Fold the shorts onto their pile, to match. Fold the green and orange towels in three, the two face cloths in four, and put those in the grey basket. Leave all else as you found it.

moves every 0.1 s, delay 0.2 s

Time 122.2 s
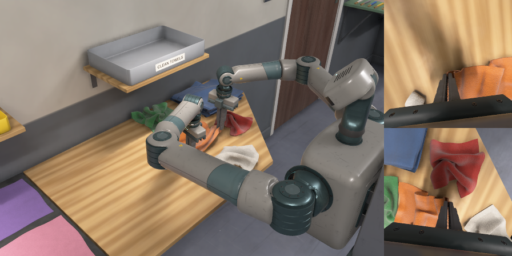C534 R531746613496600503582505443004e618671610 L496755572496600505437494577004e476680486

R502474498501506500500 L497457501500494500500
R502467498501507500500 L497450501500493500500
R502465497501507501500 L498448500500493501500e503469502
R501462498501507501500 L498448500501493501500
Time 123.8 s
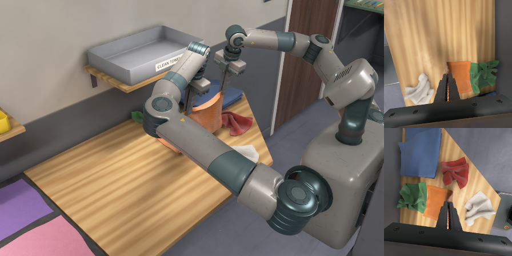C534 R531696610486598514572520433004e624647608 L493696570484598514429479567004e477645480

R494453479505500506500 L494452479505500506500
R492453476505500506500 L493454477505500506500
R490454475506500506500 L491455475505500506500e497475475
R489456473506500506500 L490456474505500506500
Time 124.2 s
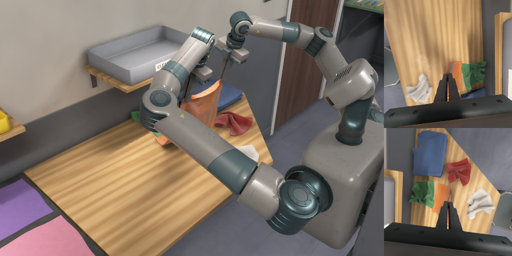C534 R529680605479596520570529435004e623639605 L492680564478595520430470565004e476637474

R488457472505500506500 L488458472505499505500
R486459471504500505500e484474483 L486460471505500505500
R483461470504500505500 L484461469504500505500
R481463468504500505500 L482463468504500505500e495483466
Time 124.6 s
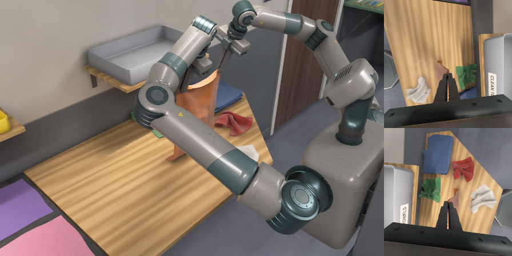C534 R525665597473593526568538437004e620631602 L488665556472592526432462563004e474628465

R480466466505500505500 L481465466504500505500e498478460
R480470463505500505500 L479470463504500505500e496481456
R479475460504500505500 L479476460504500505500e493490455
R479484457503500504500 L479484456e489500456
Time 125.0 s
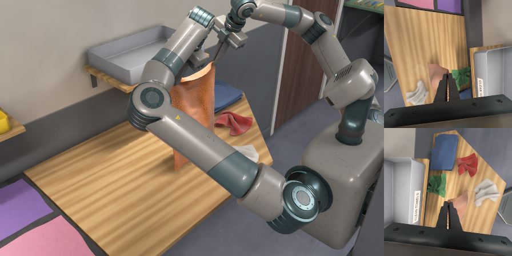C534 R519652587468590530566544439004e614622595 L482652546467589531435455561004e472622453

R480492454502500503500 L480492454502499502500e488506456
R483498452 L483497452
R486499451 L487499451
R490499450 L491499450500500501500
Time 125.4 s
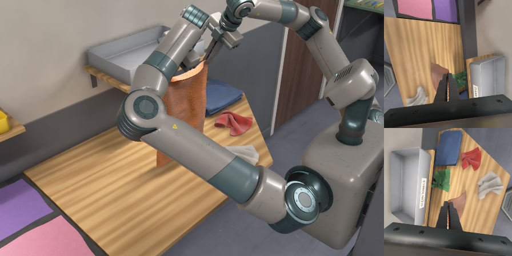C534 R511646573465587534564549440004e606615588 L474646532464587534437450559004e469620437

R493499451 L493499451
R495499457 L495499457
R496499465 L497499465
R498499475 L499499475
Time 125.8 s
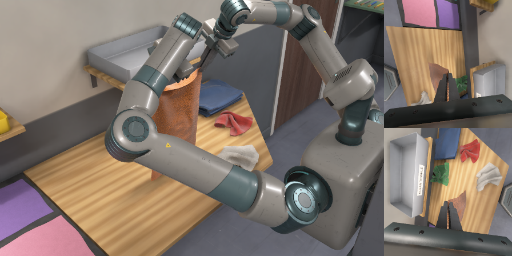C534 R506646557464587534563550441004e597611580 L469646516463586535437449559004e465623422

R500499483 L500499484
R501499491 L501499491
hold
hold
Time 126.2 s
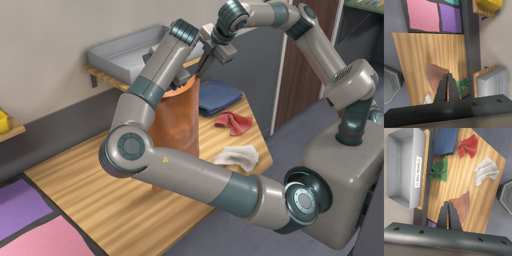C534 R504646546464587534563550441004e592609575 L468646506463586534437450559004e464626413

hold
hold
R502499500
R503499500
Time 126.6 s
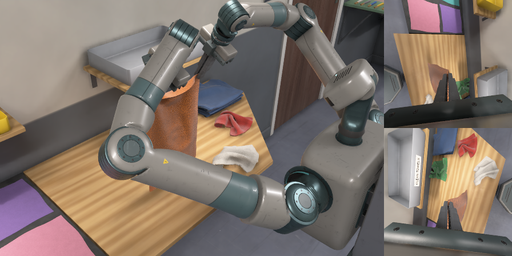C534 R504646545464587534563550441004e592609575 L467646505463586534437450559004e464626412

R504499501 L503498501
hold
hold
L502499501
